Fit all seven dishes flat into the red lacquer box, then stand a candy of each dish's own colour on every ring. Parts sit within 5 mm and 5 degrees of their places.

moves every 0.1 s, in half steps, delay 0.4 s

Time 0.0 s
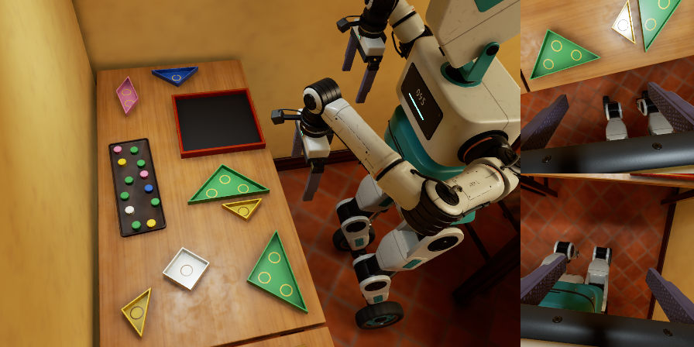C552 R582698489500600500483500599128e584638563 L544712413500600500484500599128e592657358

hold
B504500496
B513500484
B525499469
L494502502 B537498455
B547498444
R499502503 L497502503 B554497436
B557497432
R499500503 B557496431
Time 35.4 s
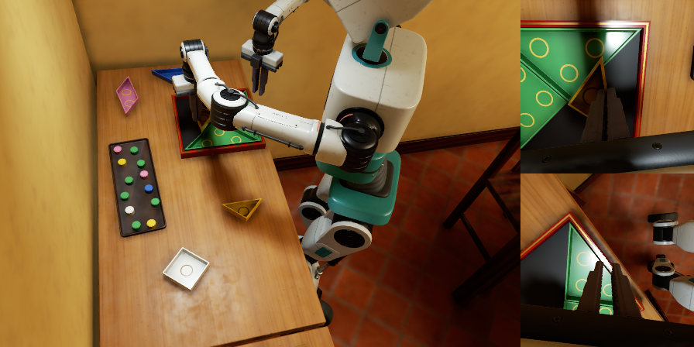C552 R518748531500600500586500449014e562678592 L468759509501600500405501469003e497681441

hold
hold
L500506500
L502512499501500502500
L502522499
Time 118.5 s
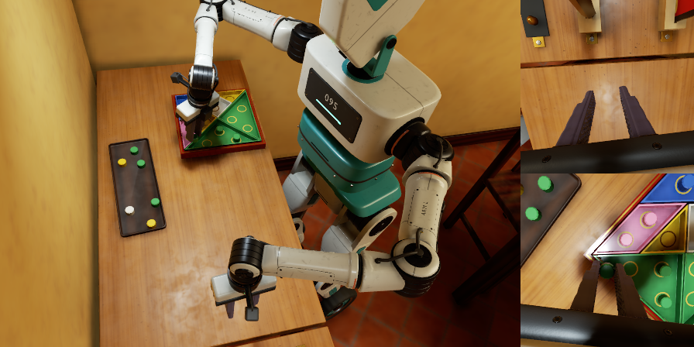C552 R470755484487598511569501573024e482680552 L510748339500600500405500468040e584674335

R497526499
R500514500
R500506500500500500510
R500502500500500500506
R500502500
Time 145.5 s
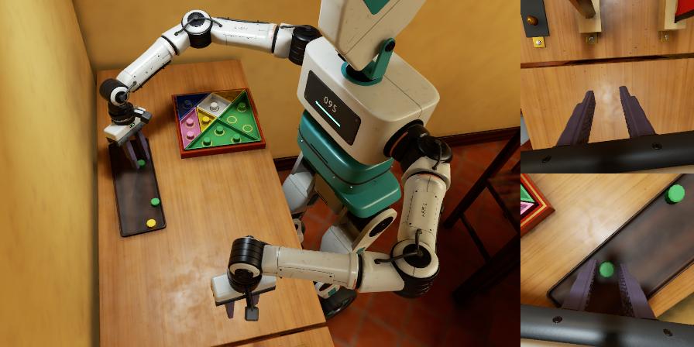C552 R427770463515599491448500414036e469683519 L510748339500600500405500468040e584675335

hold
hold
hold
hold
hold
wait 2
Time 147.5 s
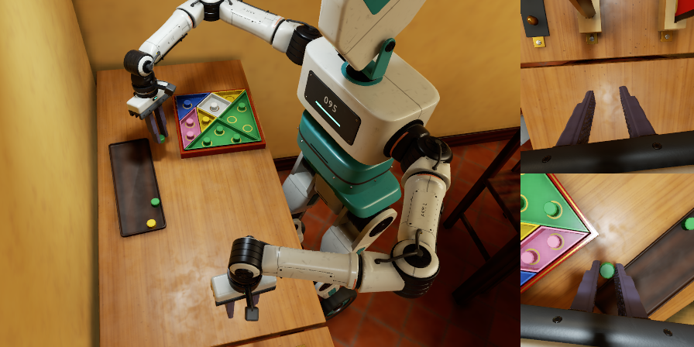C552 R447752479514599491448499414024e480675549 L510748339500600500405500468040e584675335

R581504565
R581512565
R582516567
R579518566e598544550
R578520564e607542545
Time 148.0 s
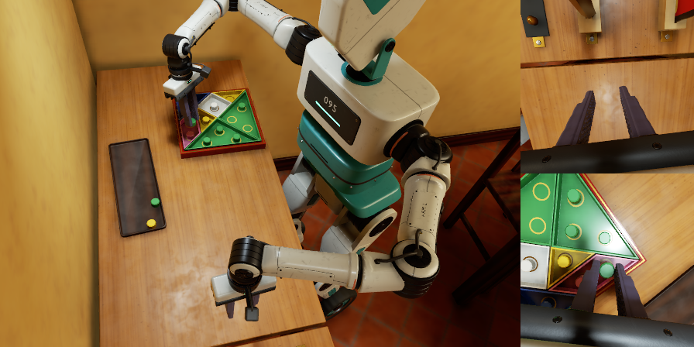C552 R470751497514599491448499414024e499682571 L510748339500600500405500468040e584675335

R568528553e595528530
R553538542e576514520
R528544523e542508510
R510544509
R501534502
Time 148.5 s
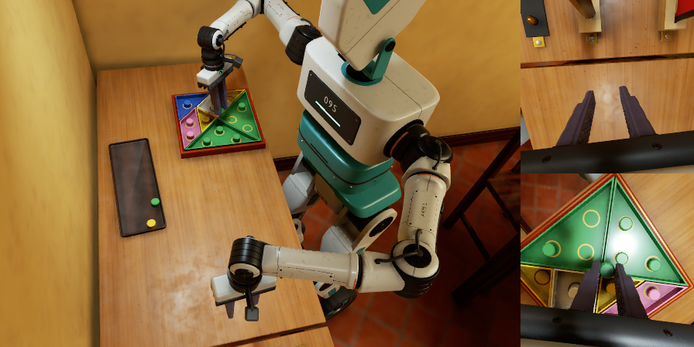C552 R491755514514599491448499414024e526691584 L510748339500600500405500468040e584675335

R500524500
R500514500
R498506501500500500510
R498502501500500500506
hold
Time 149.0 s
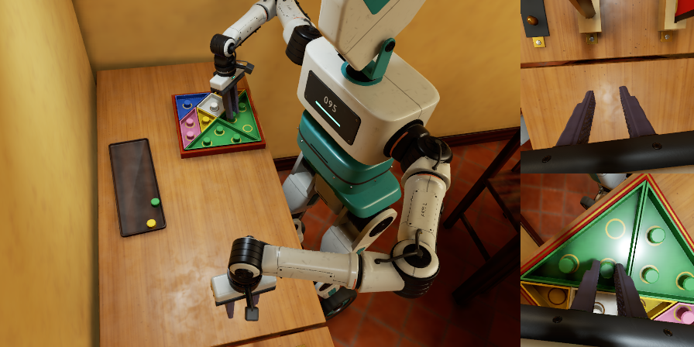C552 R497766519515599491449500414024e531692585 L510748339500600500405500468040e584675335

hold
hold
hold
hold
hold
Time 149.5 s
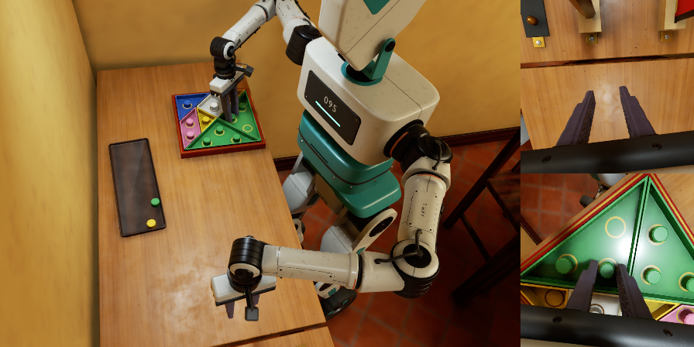C552 R496767519515599491449500414030e531692585 L510748339500600500405500468040e584675335

R500488500
R498474494500500500506
R490468474501506502500
R477468451501510502500
R464474428501514502500
R458482413501518504500
R457486410503520503500
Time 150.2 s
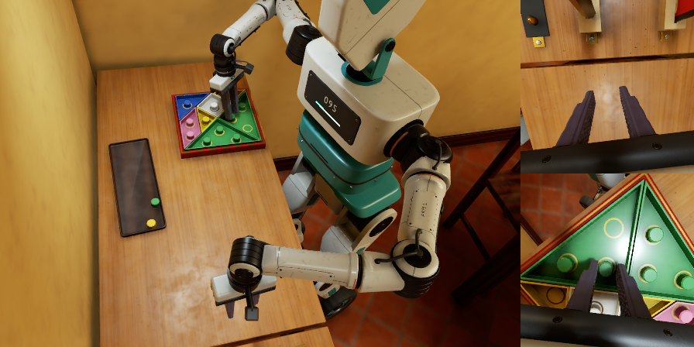C552 R496763517514599491447500415030e529691584 L510748339500600500405500468040e584675335

R456488408501518504500
R455490406501518504500
R454490408501520504500e414456415
R454492408501520504500e425456411
R454492408501520504500e435468409
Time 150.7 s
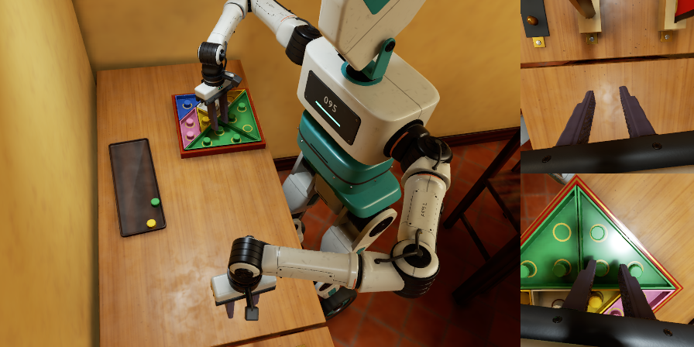C552 R484758494510599492434500425036e499682571 L510748339500600500405500468040e584675335

R456494408501520504500e444478404
R456498408501518504500e453480405
R454500408501518504500e462488405
R454502408501520504500e469490403
R454504408501520504500e477494400
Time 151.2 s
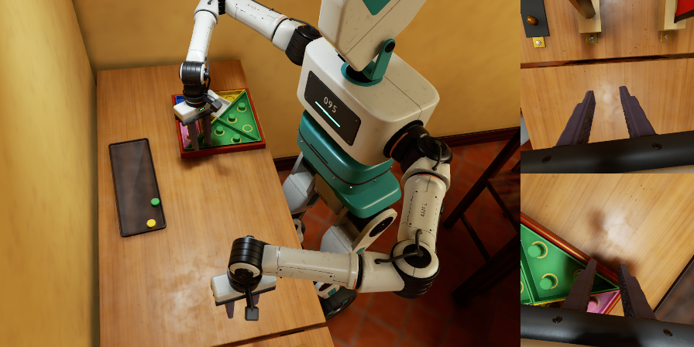C552 R472755468506600494421501439036e478672545 L510748339500600500405500468040e584675335

R454506408501518504500
R455512410503518503500
R455514410503520503500
R454514408501520504500
R453516411501518504500
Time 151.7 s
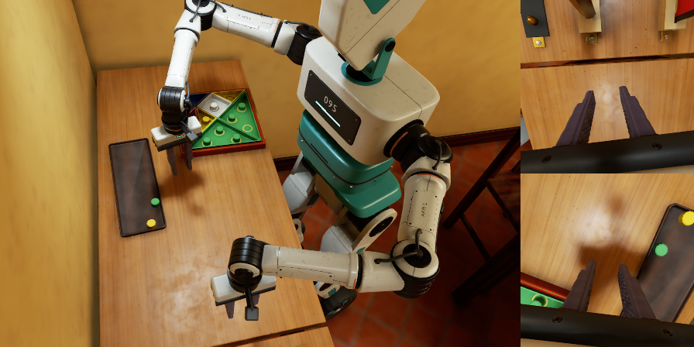C552 R459756442503600496411501454036e470670517 L510748339500600500405500468040e584675335

R458518418503516503500
R461520427503516503500
R472522451
R484524476499504503500
R492516495499502503500
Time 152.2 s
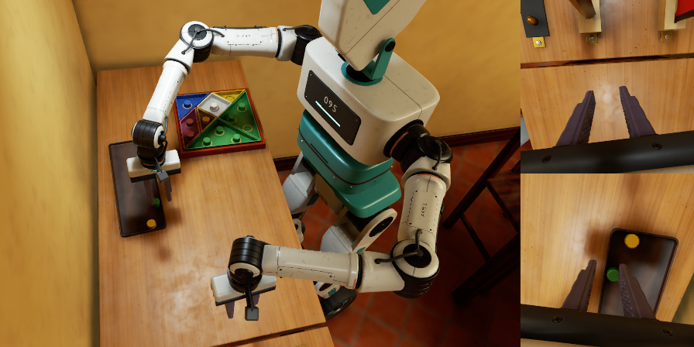C552 R448760417501600500404501471036e472676487 L510748339500600500405500468040e584675335

hold
hold
hold
R498500501
hold
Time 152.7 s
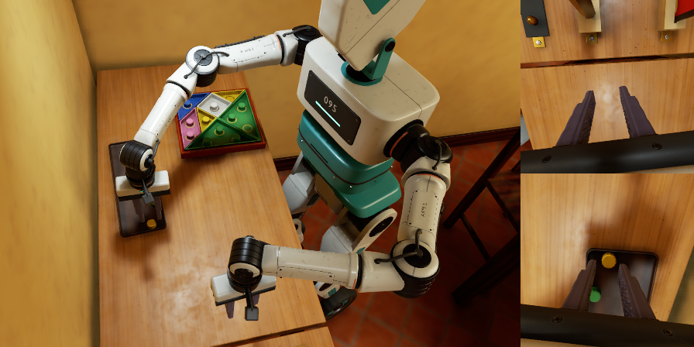C552 R444765410500600500403500476036e476681476 L510748339500600500405500468040e584675335

R500506500
R500518500
R498526501
R497526499
R500520500
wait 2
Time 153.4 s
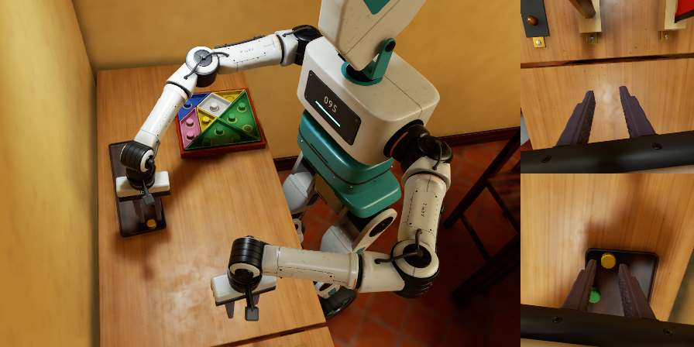C552 R444767410500600500403500476036e476683476 L510748339500600500405500468040e584675335

hold
R499500498500500500464
hold
hold
hold
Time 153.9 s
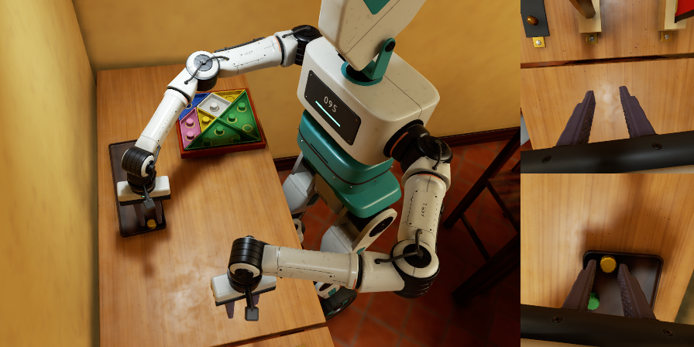C552 R444771410500600500403500476036e476684475 L510748339500600500405500468040e584675335

hold
hold
hold
hold
R500486500
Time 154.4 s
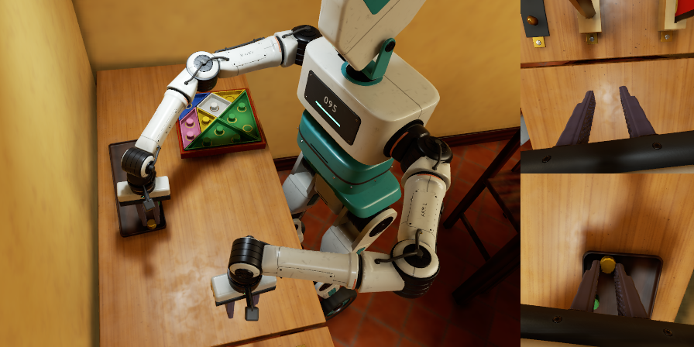C552 R444771410500600500403500476024e476684475 L510748339500600500405500468040e584675335

R501470504
R506448515
R513438534
R522448562
R531470587
R534482599
R534488600e491470600
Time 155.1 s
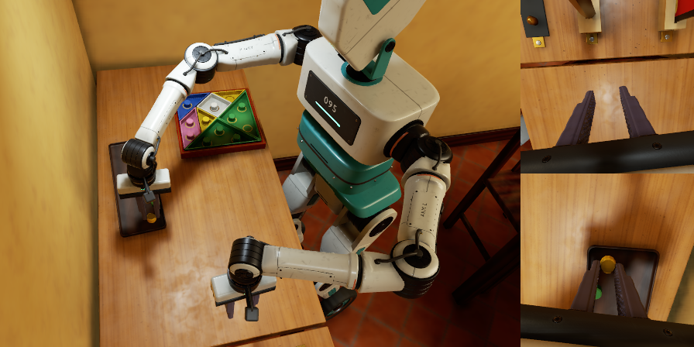C552 R445760414499600500403499476024e473677482 L510748339500600500405500468040e584675335

R537490602
R537492602
R535492602
R537494602
R537494602
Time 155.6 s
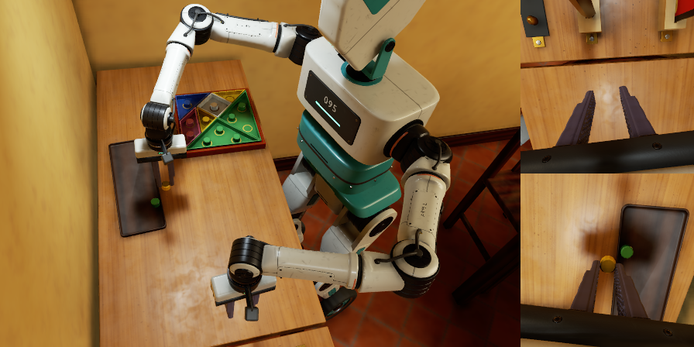C552 R454755439499600499403499476024e470668511 L510748339500600500405500468040e584675335

R535496602
R535498602
R537498602
R535500602
R535502602
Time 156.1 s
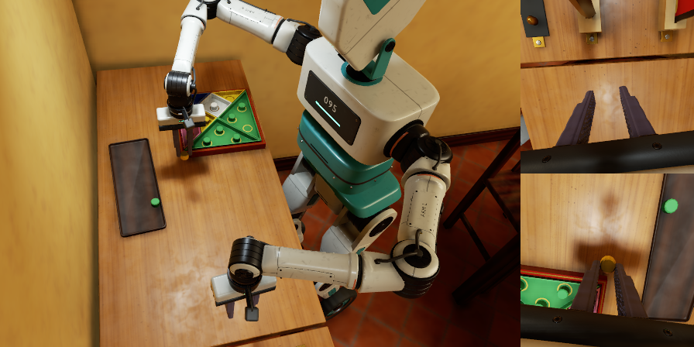C552 R464752467499600499403499476024e476669540 L510748339500600500405500468040e584675335

R535502602
R535504602
R535508602
R535510602e613568560
R535512602
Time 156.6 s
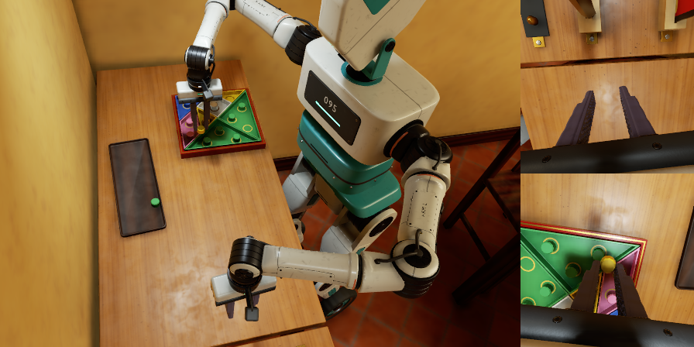C552 R474752495500600499403499476024e495679567 L510748339500600500405500468040e584675335

R535514602
R536516604
R535516602e623514515
R535516598e615486509
R530518589e598474503
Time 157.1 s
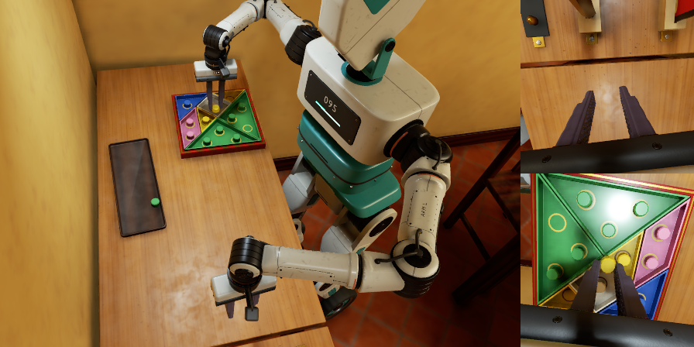C552 R484755522500600499403499476024e528697583 L510748339500600500405500468040e584675335

R519520561e564482499
R510520532
R505514513
hold
hold
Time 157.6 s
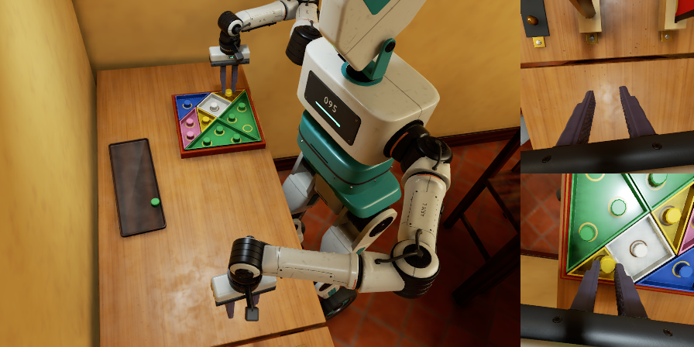C552 R492759544500600499403500476024e553696585 L510748339500600500405500468040e584675335

hold
R498510501
R498522501500502500500
R500526500
R502524499
R500518500
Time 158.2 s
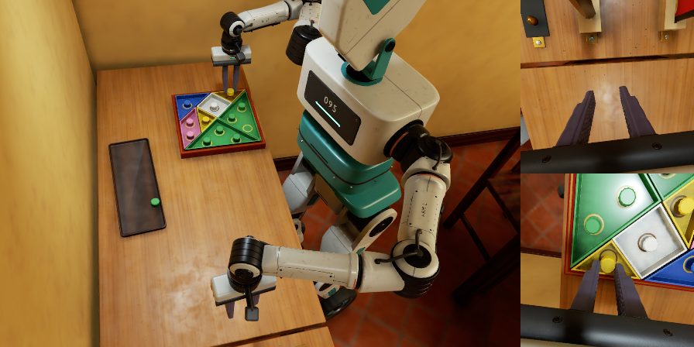C552 R493762547500600500403500476024e558695585 L510748339500600500405500468040e584675335

R500510500500500500510
R500504500500500500506
hold
hold
hold
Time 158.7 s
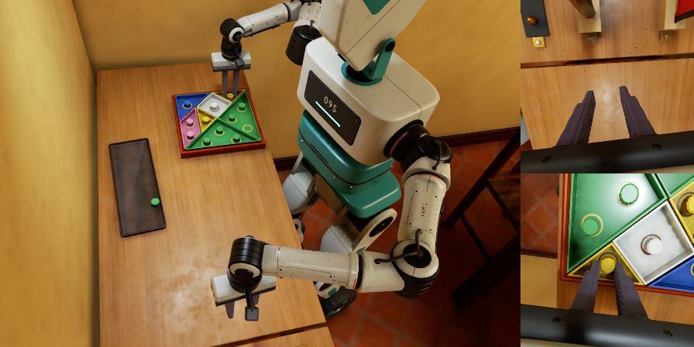C552 R493768547500600500403500476024e557695585 L510748339500600500405500468040e584675335

hold
hold
hold
R500486500e504506499
R498472494500500500507e500508500
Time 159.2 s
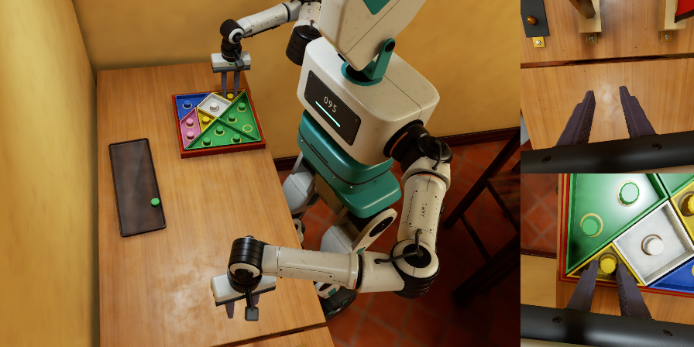C552 R493768547500600500403500476030e557695585 L510748339500600500405500468040e584675335

R489466472498500501500
R477466445496498500500
R467472420492498497500
R462482405490500497500e392494497
R459488398490500497500e388490492
R459488398489500498500e388480481
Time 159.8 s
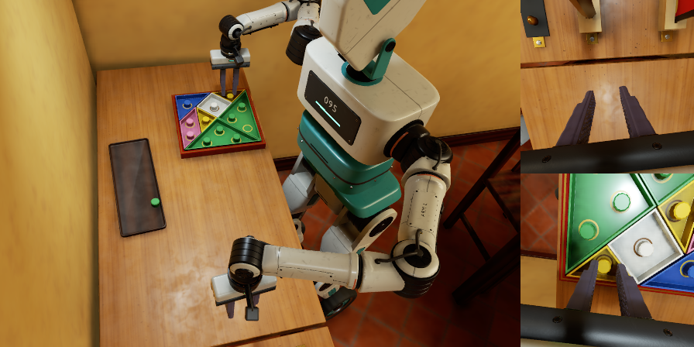C552 R490761541500600498403499476037e551696585 L510748339500600500405500468040e584675335

R461488397489500498500e394474476
R461490397489500498500e398468468
R461492397489500498500
R459492398489500498500
R459494398489500498500
